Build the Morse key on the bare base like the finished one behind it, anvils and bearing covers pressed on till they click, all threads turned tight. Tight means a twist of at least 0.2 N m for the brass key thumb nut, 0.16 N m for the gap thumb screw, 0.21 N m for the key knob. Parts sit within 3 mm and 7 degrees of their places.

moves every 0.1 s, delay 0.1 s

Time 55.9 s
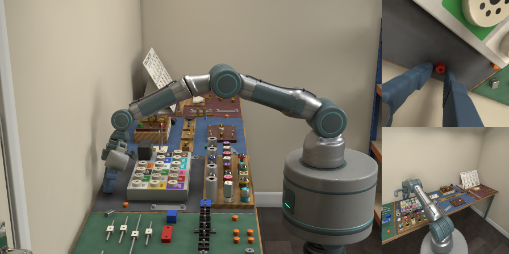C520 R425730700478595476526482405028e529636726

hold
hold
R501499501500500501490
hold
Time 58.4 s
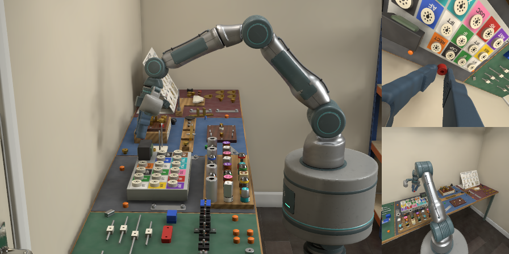C520 R457691736476594476524482405018e561593744

R544503549501501499500
R544503549501501499500
R544503548
R544503549501501499500
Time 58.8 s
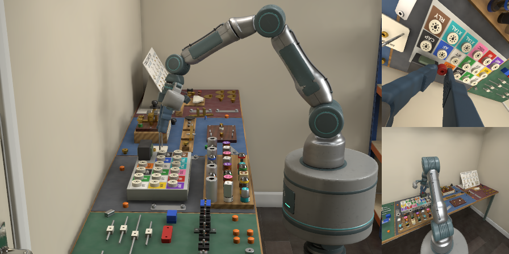C520 R474692754476594476523481405018e570587749

R544503549
R544502549501501499500
R543503549
R543503549501501499500
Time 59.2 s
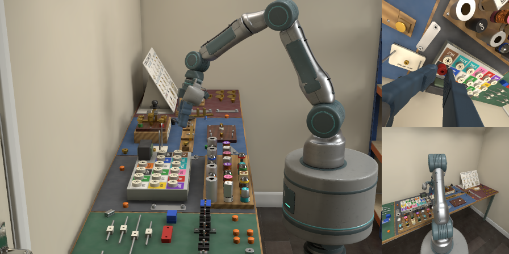C520 R495694777476594476522481404018e583582757

R544503549
R544502548501501499500
R544503549501501499500
R544503549501501499500
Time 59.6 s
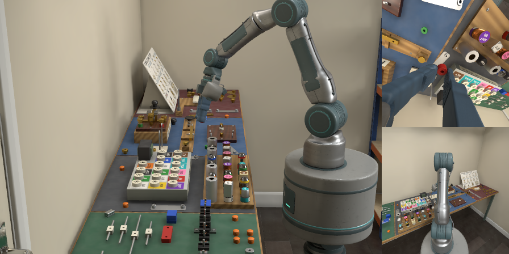C520 R511695795476594476521481404018e589581762

R544503549501501499500
R543502549501501499500
R543505549501501499500
R541515547
